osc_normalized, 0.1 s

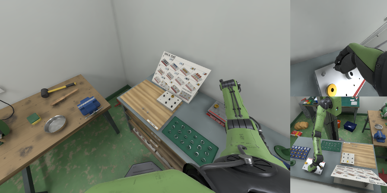R 439 -676 90, 1 -6 -100, -33 -94 6, 3, tips 15 38 124, 24 55 125, 6 57 125, -10 43 56. Base. Camera 126 -12 675, 63 -10 -77, -15 -99 0

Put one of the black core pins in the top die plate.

[-0.001, -0.001, -0.007, 0.000, 0.000, 0.000, 1.00, 0.000, 0.000, 0.000, 0.000, 0.000, 0.000, 0.000, 0.000, 0.000, 0.000, 0.000, 0.000, 0.000, 0.000, 0.000]
